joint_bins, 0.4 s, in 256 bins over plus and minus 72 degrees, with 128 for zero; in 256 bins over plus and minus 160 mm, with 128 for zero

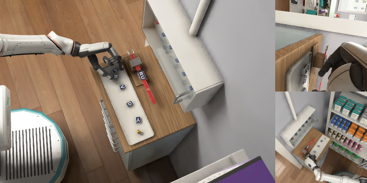R joints -31 20 117 84 -49 -100, 692 147 58, 50 -69 -52, 82 57 3, 23, tips 21 36 177, 22 98 178, 9 61 105, -14 57 94, -30 55 84. Torso joints 577. Base. Camera 652 -423 1361, 9 33 -94, 99 -16 4

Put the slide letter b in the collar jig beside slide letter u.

122 143 104 171 99 122 43 128 128 128 128 128 128 128 128 128 128 128 128 128 128 128 128 128 128 128
